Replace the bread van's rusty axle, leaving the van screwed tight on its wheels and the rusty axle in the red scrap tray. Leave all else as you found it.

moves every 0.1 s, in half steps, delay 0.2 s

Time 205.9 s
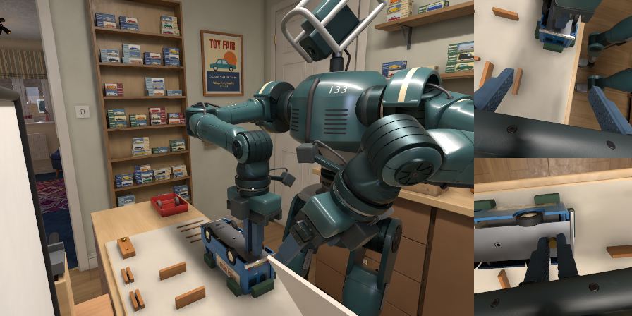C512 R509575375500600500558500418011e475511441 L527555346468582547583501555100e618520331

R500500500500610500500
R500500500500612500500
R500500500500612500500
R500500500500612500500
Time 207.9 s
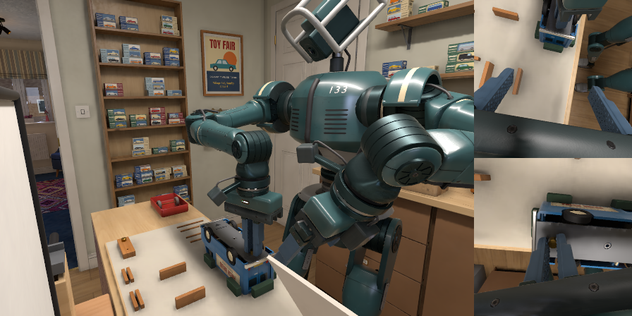C512 R509575374500600500421500561011e475516442 L527555346468582547583501555100e618521331

R500500500500590500500
R500500500500590500500
R500500500502590500500
R500500500502584500500
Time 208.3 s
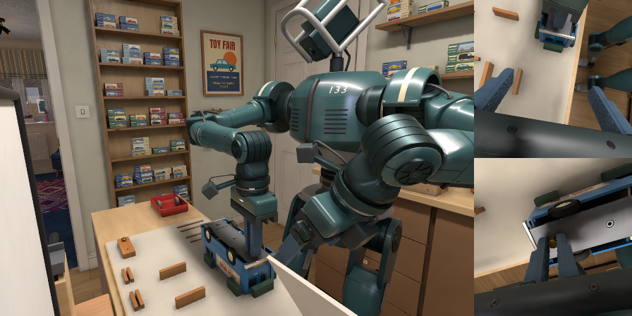C512 R509575374501600500462500592012e475517442 L527555346468582547583501555100e618521331

R500500500500552502500
R500500500500518500500
hold
hold
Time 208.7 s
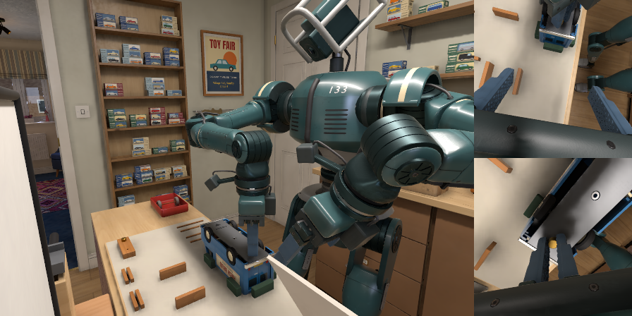C512 R509575374500600500509500600012e475518442 L527555346468582547583501555100e618521331

R500500500500500500515
hold
hold
hold
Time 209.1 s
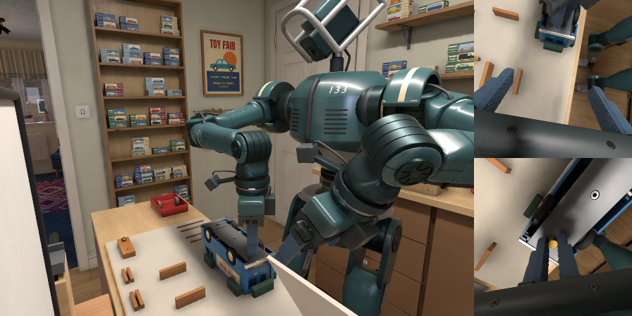C512 R509575374501600500509500600018e475518442 L527555346468582547583501555100e618521331

R500488500
R500466500
R480458509500490500500
R448468525500468500500
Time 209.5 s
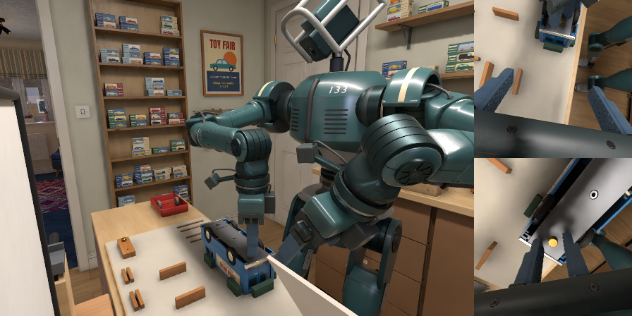C512 R509573374501600501509499600027e475517442 L527555346468582547583501555100e618521331

R419488539500444500500
R404500546500424500500
R398506550500414500500
R396510549500408500500
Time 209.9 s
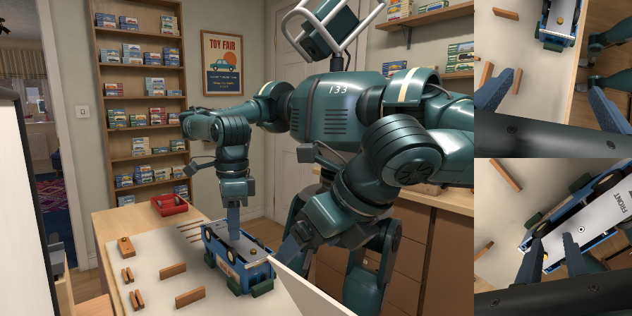C512 R496567380500600500479500598027e469514448 L527555346468582547583501555100e618521331

R398510550500408500500
R395510551498408500500
R395510551498408500500
R395510551500408502500
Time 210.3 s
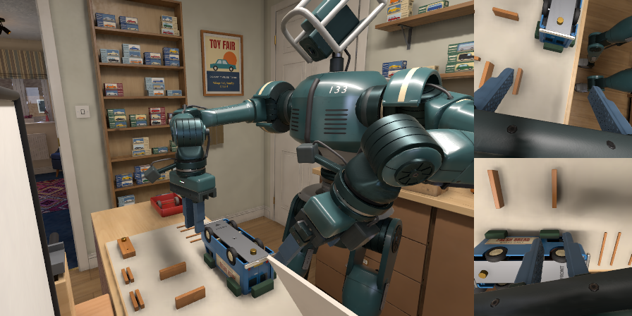C512 R473569391500600500422500563027e461513464 L527555346468582547583501555100e618521331

R398508550500408502500
R396508549500408502500
R398512550500406500500
R402518546500406500500
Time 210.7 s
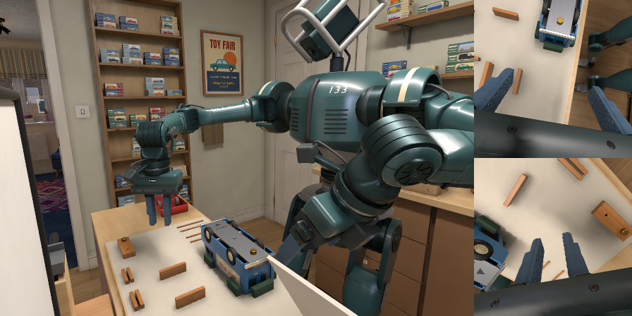C512 R450571402500600499400500499027e457512476 L527555346468582547583501555100e618521331

R415528542500408502500
R430538534500408502500
R446540526500416502500
R459536520500432500500
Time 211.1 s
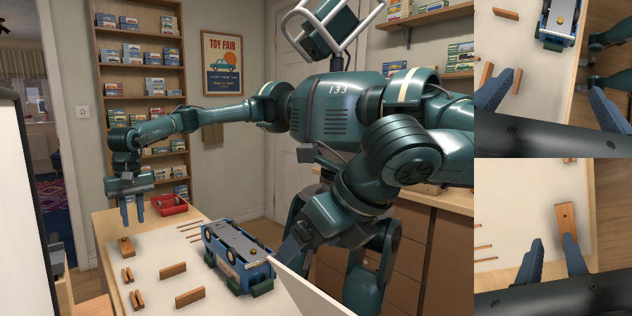C512 R430576412500600499423500436027e456513482 L527555346468582547583501555100e618521331

R472526512500456500500
hold
R498502500500496502500
hold
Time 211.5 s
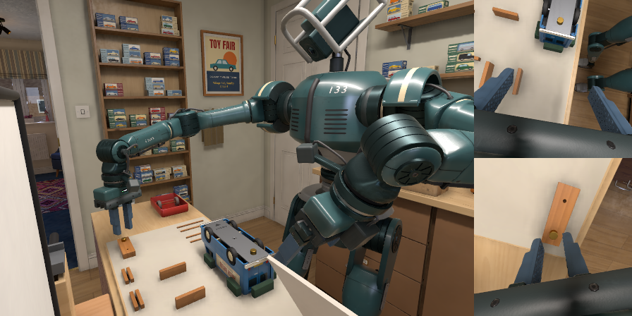C512 R422583415501600499457500410027e456516482 L527555346468582547583501555100e618521331

hold
R500514502500500500494
R500528502
R500532500
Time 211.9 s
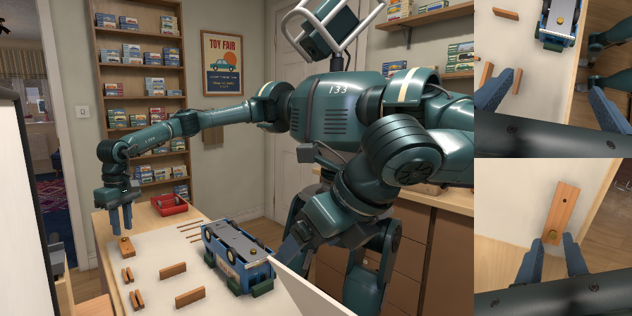C512 R422583415500600499457499410027e456516482 L527555346468582547583501555100e618521331

R500524498
R500514500
hold
hold
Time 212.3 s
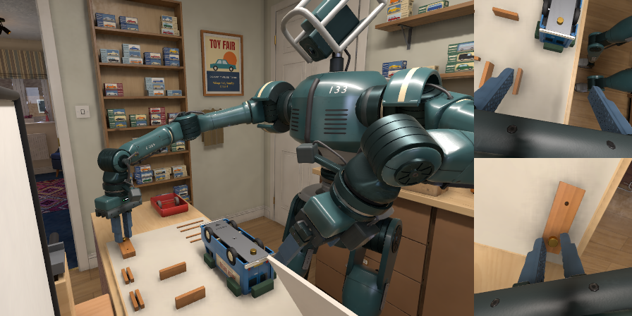C512 R422589416500600499458499409021e457518481 L527555346468582547583501555100e618521331

R500498500500500500479
hold
hold
hold
hold
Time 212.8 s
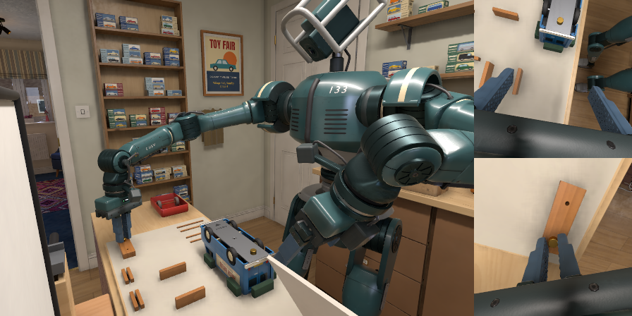C512 R422589416500600499458499409013e457518481 L527555346468582547583501555100e618521331

hold
R500488500
R502474498
R510456498
R523442493500496500500
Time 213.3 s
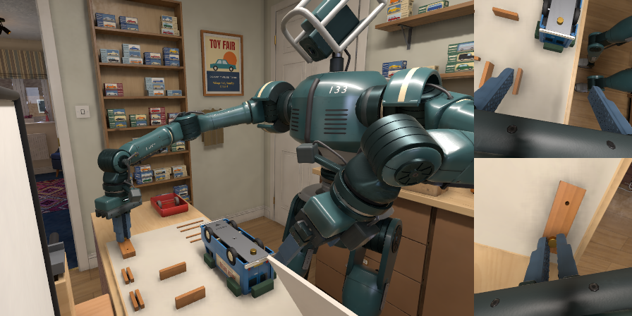C512 R422588416500600499458499409011e457518481 L527555346468582547583501555100e618521331

R545428484500478500500
R570422476500456500500
R592434469502434500500
R607452463502416500500
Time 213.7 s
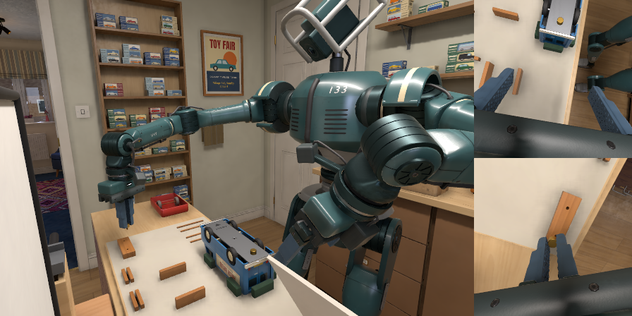C512 R427576414500600499464499407011e456513484 L527555346468582547583501555100e618521331

R615476458502408500500
R617492459502408500500
R619498459500408498500e507492454
R617498461500408498500 Le500500500
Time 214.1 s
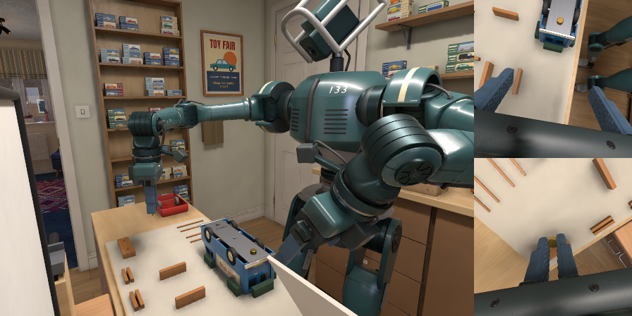C512 R450565406499600500521500402011e456508482 L527555346468582547583501555100e618521331

R617500459502408498500e514498444
R617500461502408498500
R604508465500408498500
R586510468500410500500
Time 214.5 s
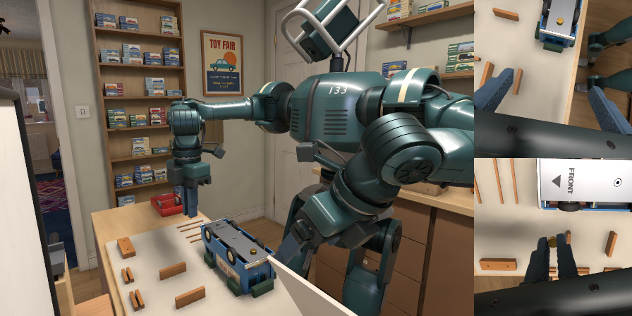C512 R475565398500600500579500439011e458507471 L527555346468582547583501555100e618521331

R568516478500426500500
R551516483500444500500
R526510490500470498500
R508504497
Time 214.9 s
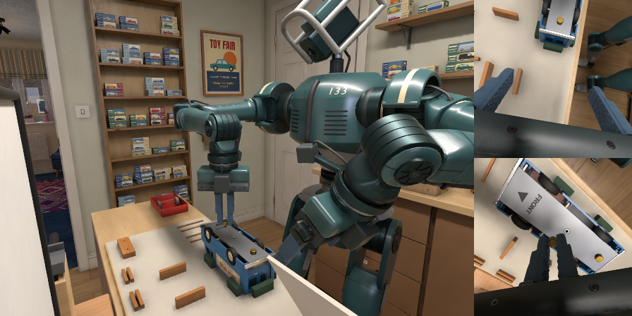C512 R495567391499600501600501499011e463508459 L527555346468582547583501555100e618521331

hold
hold
hold
R498504500
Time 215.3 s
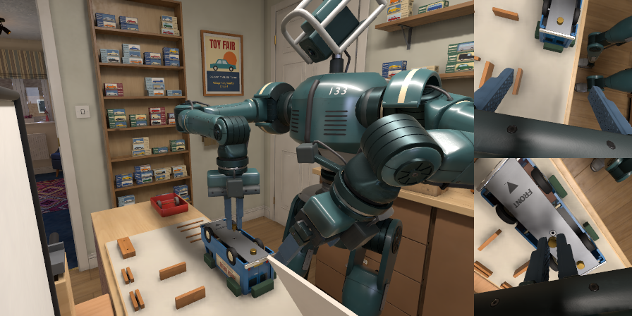C512 R499568390500600501599500512011e464509456 L527555346468582547583501555100e618521331

R498508500498500500500
R500512500
R500512500
R500510500
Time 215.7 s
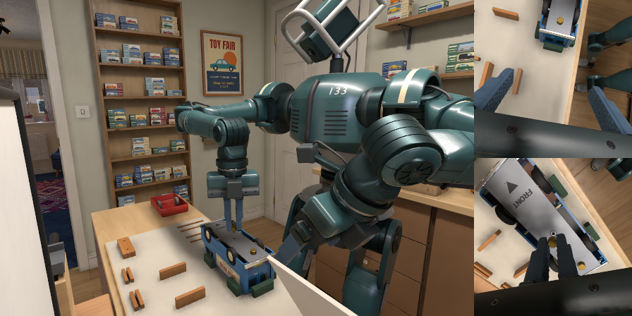C512 R499569390500600500599500512011e464510457 L527555346468582547583501555100e618521331

R500510500
R500510500
R500510500
R500510500
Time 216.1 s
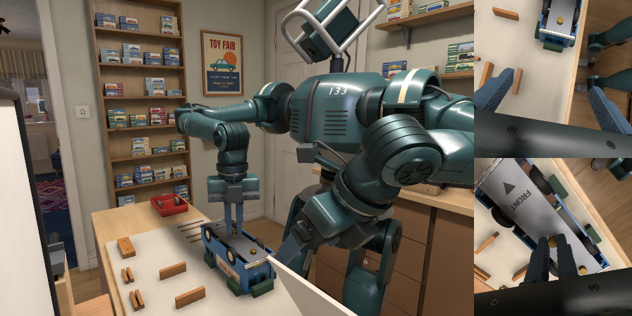C512 R499572390500600500599500512011e464511457 L527555346468582547583501555100e618521331

R500510500
R500508500
hold
hold
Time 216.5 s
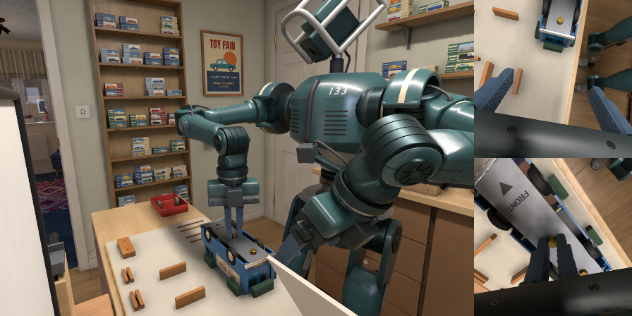C512 R499574390501600500599499512011e464512457 L527555346468582547583501555100e618521331

R498502500500546500500
R498502500500592500500
R498502500502610500500
R498502500502612500500
R498502500500614500500
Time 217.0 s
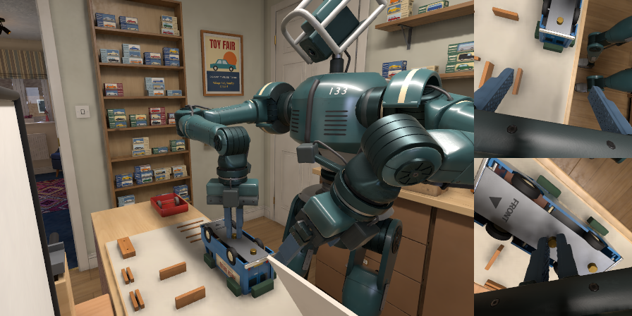C512 R499574390500600500598500479011e464513457 L527555346468582547583501555100e618521331

R500502500500614500500
R500502500500614500500
R500502500500612500500
R500502500500612500500
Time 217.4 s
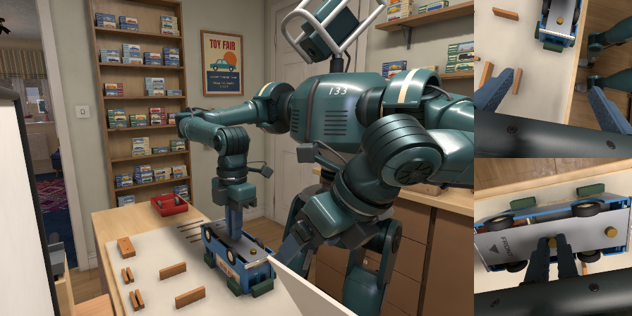C512 R499574390501600500550500413011e464515457 L527555346468582547583501555100e618521331

R500502500500612500500
R500502500502612500500
R500502500502612500500
R498502500502612500500
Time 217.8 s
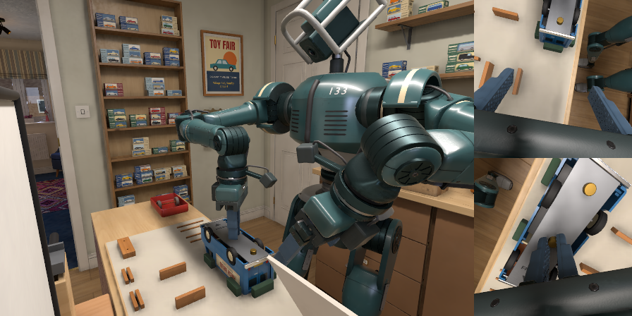C512 R499574390501600500469500405011e464517457 L527555346468582547583501555100e618521331

R498502498500612500500
R498502498500612500500
R498502498500612500500
R498502500500614500500
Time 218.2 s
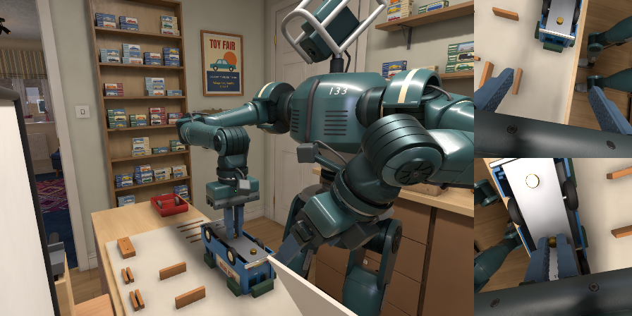C512 R499574390501600500409501459011e465519457 L527555346468582547583501555100e618521331

R498502500500612500500
R498502500500612500500e506520503
R498502500502612500500
R498502500502612500500
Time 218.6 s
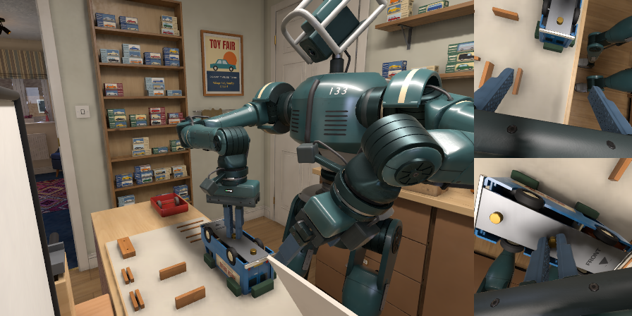C512 R499574390501600500409501541011e465521458 L527555346468582547583501555100e618521331

R498502500500612500500
R498502500500612502500
R496502499500612500500
R496502499500612500500
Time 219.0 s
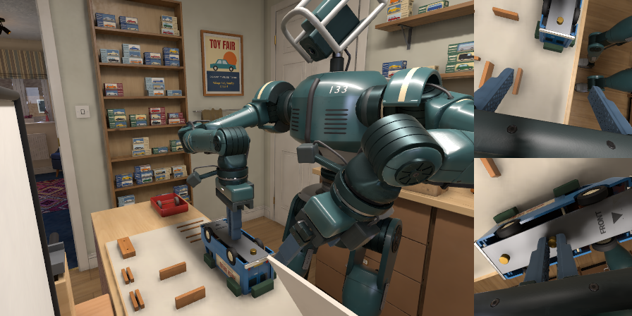C512 R499574390501600500469500595011e466526458 L527555346468582547583501555100e618520331

R496502499502604500500
R496502499502566502500
hold
R496502499500504500500
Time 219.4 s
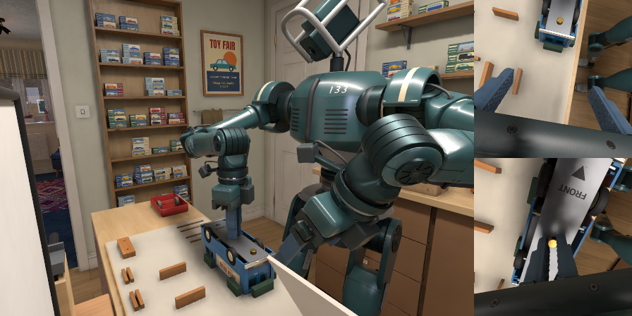C512 R499574390501600500549500587011e468529458 L527555346468582547583501555100e618520331

hold
R500500500
hold
hold
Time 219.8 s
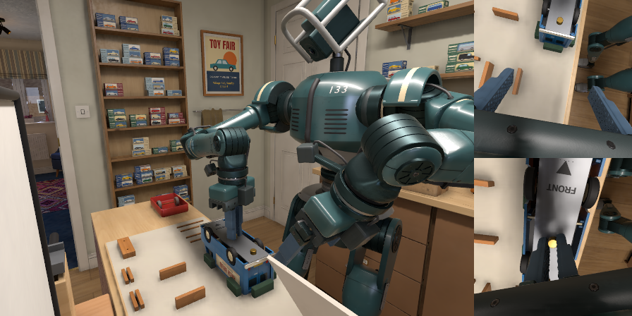C512 R499574390501600500558500581011e468530458 L527555346468582547583501555100e618520331

hold
R498502500500492500510
R498502500500480500509
R498502500500446500500
R498500500500410500500
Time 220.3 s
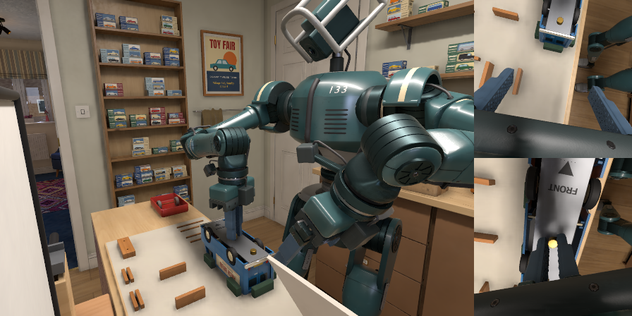C512 R499574390501600500554500584017e468530458 L527555346468582547583501555100e618520331

R500498500500392500500
R502500500500388500500
R500500500498388500500
R500500502500388500500
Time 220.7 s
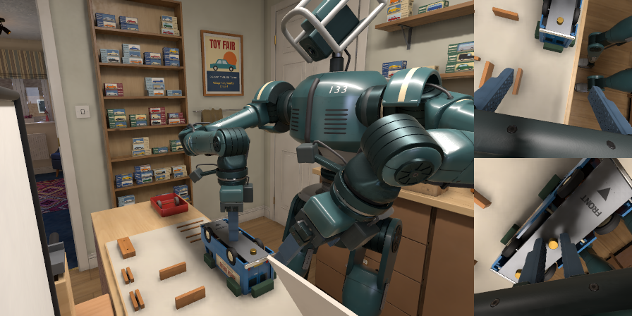C512 R499574390501600500491500600020e467527458 L527555346468582547583501555100e618520331

R500498500500388500500
R500500498500390500500
R500500500498390498500
R500500500498388498500
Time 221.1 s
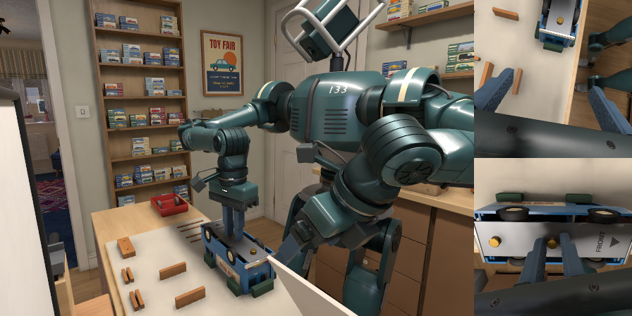C512 R499574390500600500420500560020e466523458 L527555346468582547583501555100e618520331

R500500500500388500500
R500500500500388502500
R500498500500388500500
R500498500500388500500
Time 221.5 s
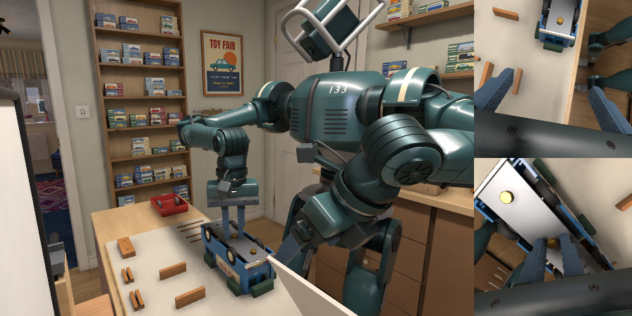C512 R498574390501600500402501480020e465520458 L527555346468582547583501555100e618520331

R500500500500388500500
R502500500500388498500
R500500500500390498500
R500500500498390500500
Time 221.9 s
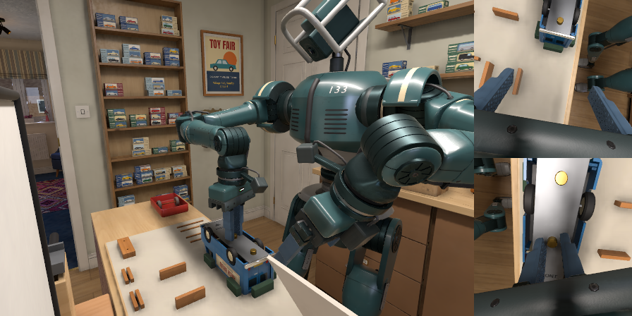C512 R499574390500600501449501414020e465517457 L527555346468582547583501555100e618520331

R500500500498388500500
R500500500500388500500
R500500500500388500500
R500498498500388500500
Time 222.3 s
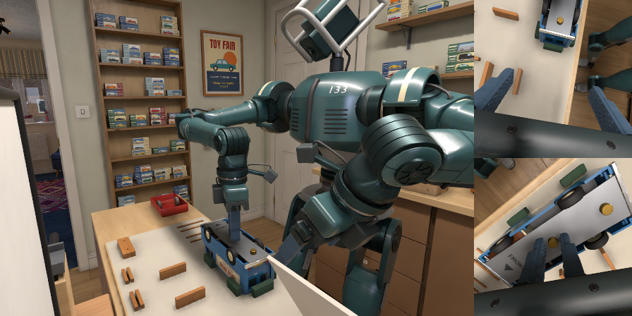C512 R499574390500600500530500405020e464515457 L527555346468582547583501555100e618520331

R500498500500388500500
R500500500500390500500
R500502500500388500500
R500500500500396500480
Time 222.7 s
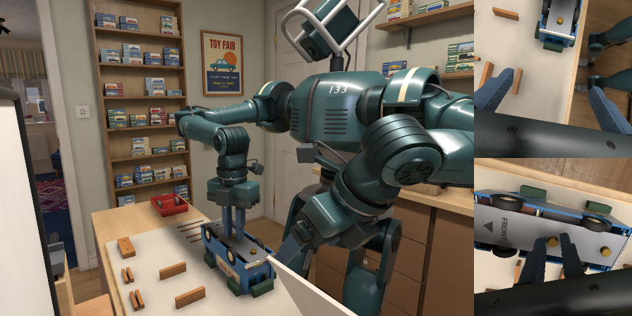C512 R499574390500600500586500449020e464513457 L527555346468582547583501555100e618520331

R500498500500440500500
R500500500500494500500
R498500500500552500500
R498500500500592500500
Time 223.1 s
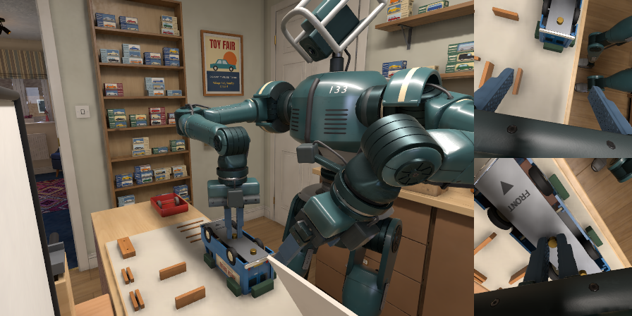C512 R499574390501600500599499514012e464512457 L527555346468582547583501555100e618520331

R498500500500610500500
R498500500500612500500
R500500500500612500500
R500500500502612500500
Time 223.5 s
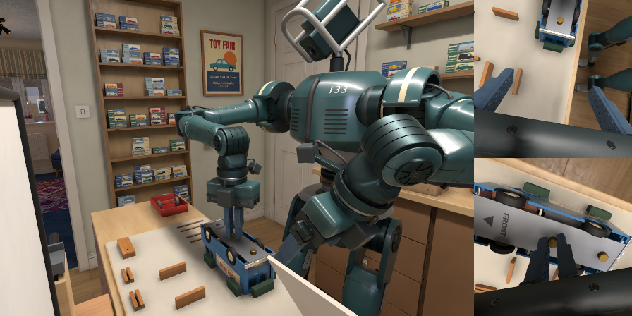C512 R499574390501600500586499449011e464513457 L527555346468582547583501555100e618520331

R500500500502612500500
R500500500500612500500
R500500500500610500500
R500500500500610500500
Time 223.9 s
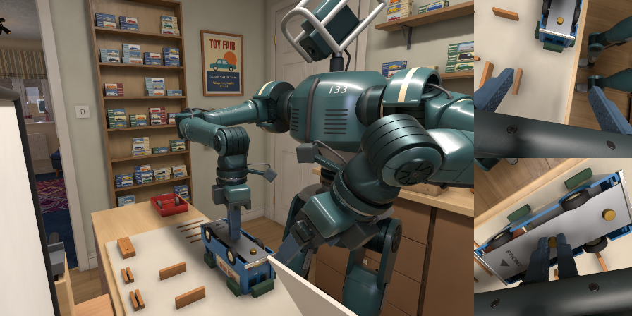C512 R499574390501600500520500402011e464515457 L527555346468582547583501555100e618520331

R500500500500612500500
R500500500502612500500
R498500500502612500500
R498500500500612500500
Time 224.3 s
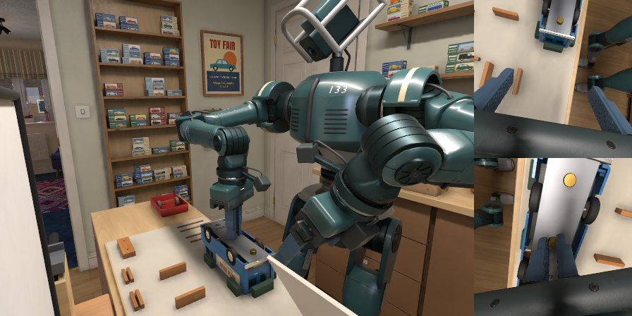C512 R499574390501600500441500419011e464517458 L527555346468582547583501555100e618520331

R498500500500612500500
R498500500500612500500
R498500500502612500500
R498500500502612500500
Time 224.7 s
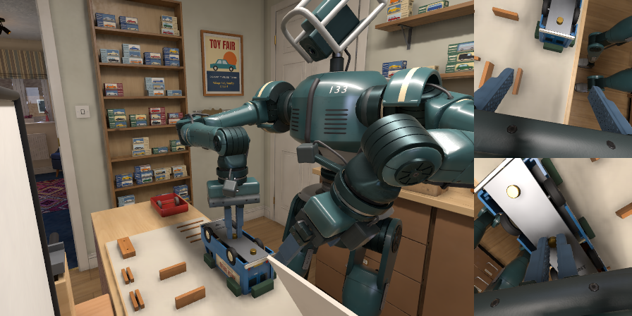C512 R499574390501600500401501490011e465519458 L527555346468582547583501555100e618520331

R498500500500612500500
R498500500500610502500
R498500500500612502500
R498500500500612500500
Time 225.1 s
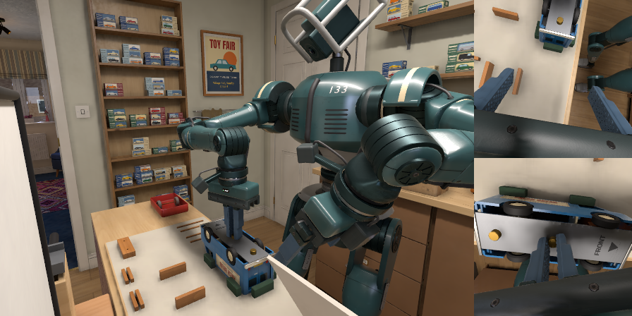C512 R499574390501600500426501567011e465522458 L527555346468582547583501555100e618520331

R498500500500612500500
R498500500500612500500
R498500500500612500500
R498500500500604500500
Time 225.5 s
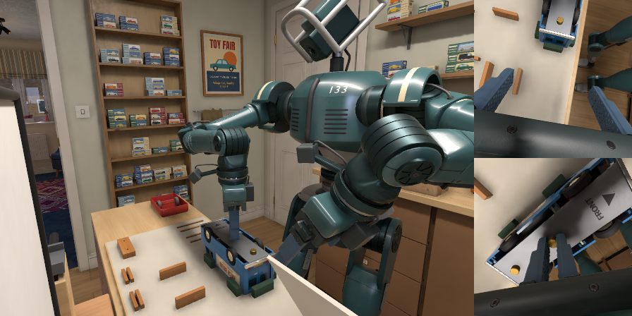C512 R499574390501600500501500600011e466526458 L527555346468582547583501555100e618520331

R498500500502564500500
R498500500502524500500
hold
hold
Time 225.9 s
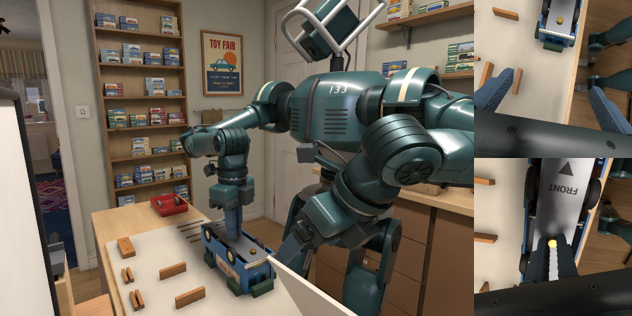C512 R499574390501600500557499582011e468529458 L527555346468582547583501555100e618520331

R498500500500492500510
R498500500500480500509
R498500500500444500500
R500500502500408500500
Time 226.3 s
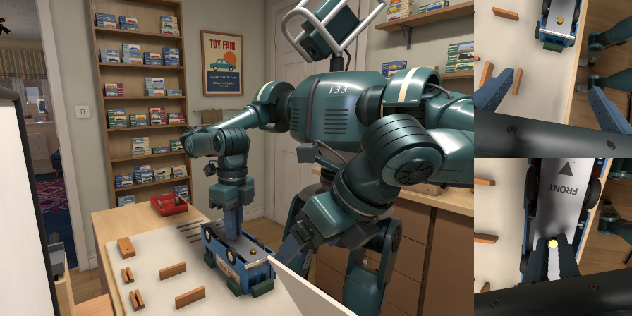C512 R499574390501600500555500584018e468529458 L527555346468582547583501555100e618520331

R502500502500392500500
R502500500498388500500
R500502500500388500500
R500500498500388500500
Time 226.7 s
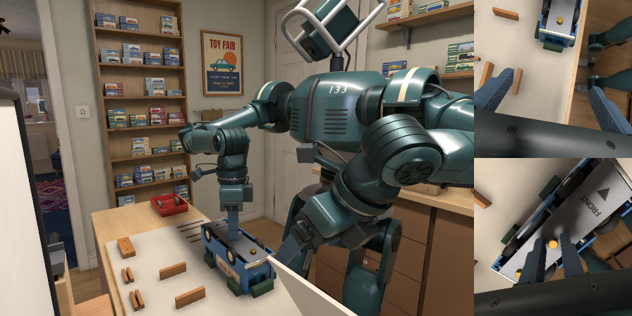C512 R499574390501600500491500600020e466526458 L527555346468582547583501555100e618520331

R502500498500388500500
R502500500498388500500
R500500500498388500500
R498500500500390500500
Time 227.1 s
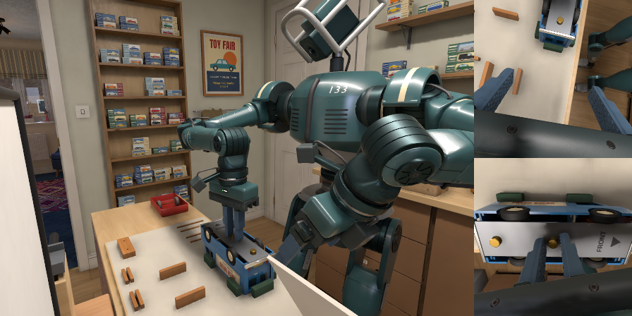C512 R499574390500600500420500559020e466522458 L527555346468582547583501555100e618520331

R500500500500390500500
R500498500500388500500
R500500500500388500500
R500500500500388500500
